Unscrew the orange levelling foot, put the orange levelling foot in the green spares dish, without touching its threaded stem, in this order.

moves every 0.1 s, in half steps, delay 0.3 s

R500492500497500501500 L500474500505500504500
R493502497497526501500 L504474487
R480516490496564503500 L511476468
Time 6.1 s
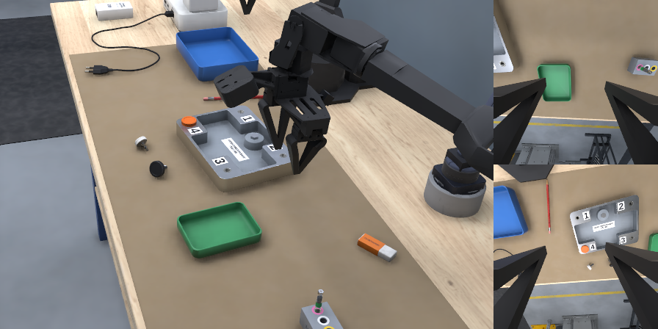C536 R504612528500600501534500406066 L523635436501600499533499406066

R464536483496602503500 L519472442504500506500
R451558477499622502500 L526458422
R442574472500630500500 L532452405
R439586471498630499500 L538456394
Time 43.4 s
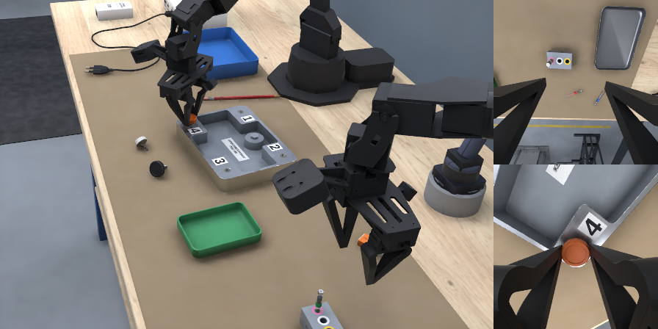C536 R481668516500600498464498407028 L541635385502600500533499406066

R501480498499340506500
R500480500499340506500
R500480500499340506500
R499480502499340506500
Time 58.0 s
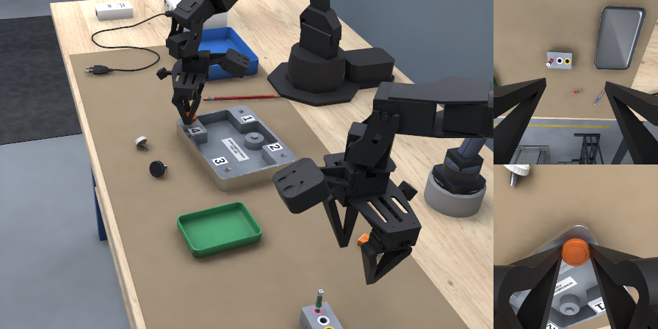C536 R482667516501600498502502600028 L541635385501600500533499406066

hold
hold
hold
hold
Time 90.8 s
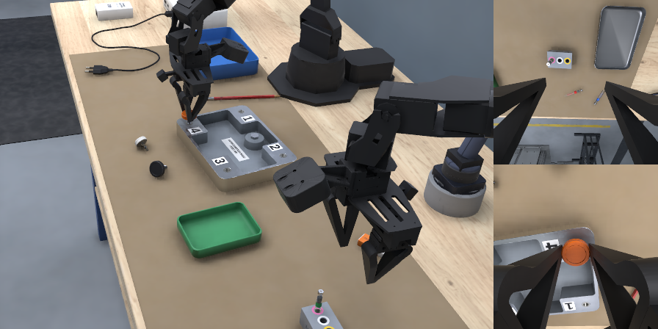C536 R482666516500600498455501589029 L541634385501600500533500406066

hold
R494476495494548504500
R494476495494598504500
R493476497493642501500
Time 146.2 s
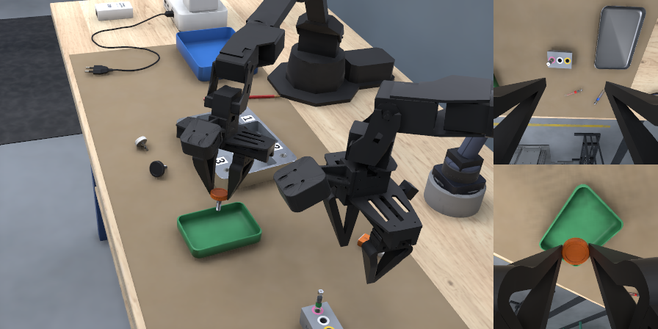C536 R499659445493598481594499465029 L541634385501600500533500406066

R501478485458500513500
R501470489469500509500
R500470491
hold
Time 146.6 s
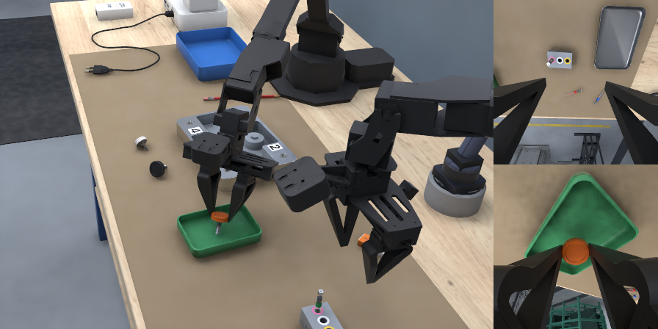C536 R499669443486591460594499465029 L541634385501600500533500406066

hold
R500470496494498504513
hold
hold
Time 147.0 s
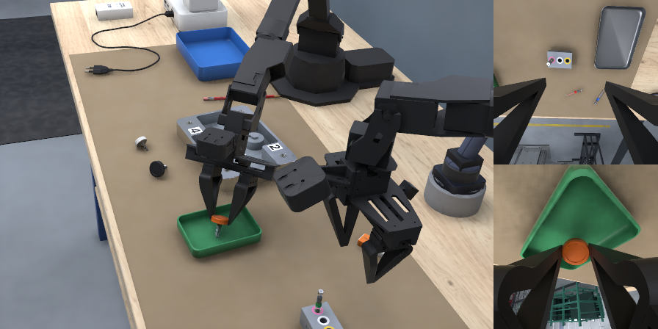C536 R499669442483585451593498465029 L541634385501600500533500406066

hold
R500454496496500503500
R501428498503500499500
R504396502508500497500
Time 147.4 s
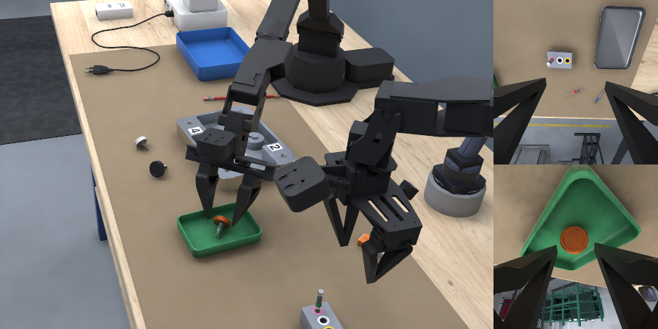C536 R499669442483586451594499465042 L541634385501600500533500406066

R504360502513500495500
R505334507515500496512
R508318515515500496500
R511320523513500495523
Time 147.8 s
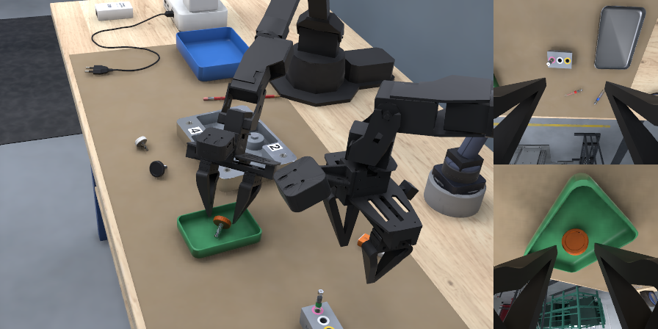C536 R500668444485589456594499465042 L541634385501600500533500406066

R513332528511500496500
R512358526507500499500
R509390518
R505416507
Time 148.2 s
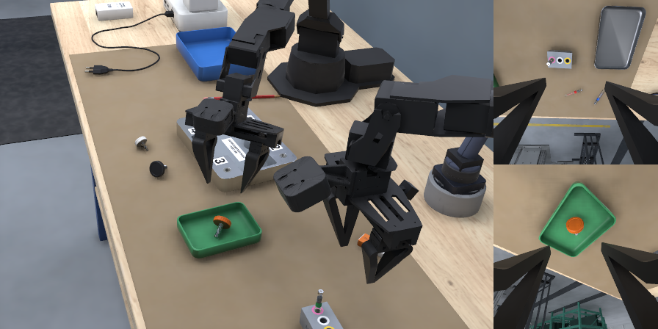C536 R501652447489595470594499465061 L541634385501600500533500406066

hold
hold
hold
hold
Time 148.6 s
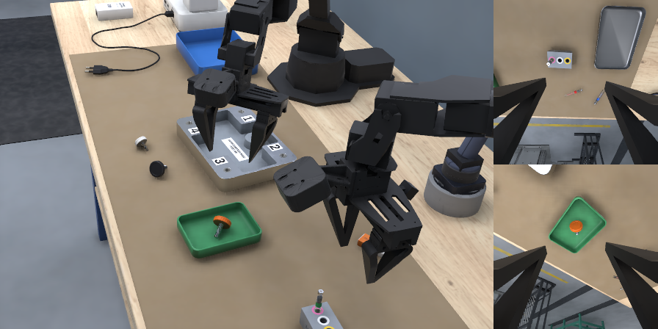C536 R503642450492597478594500465066 L541634385501600500533500406066

hold
hold
hold
hold
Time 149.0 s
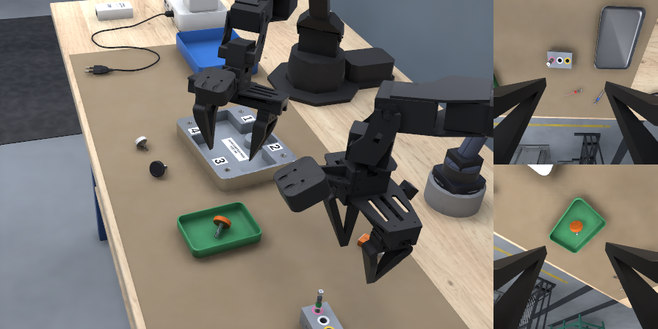C536 R503642450492597478594500465066 L541634385501600500533500406066

hold
hold
hold
hold
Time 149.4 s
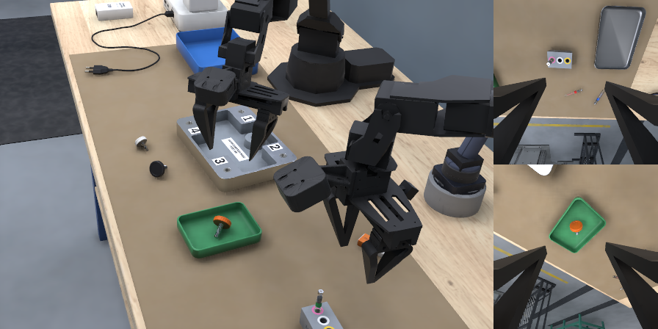C536 R503642450492597478594500465066 L541634385501600500533500406066

done
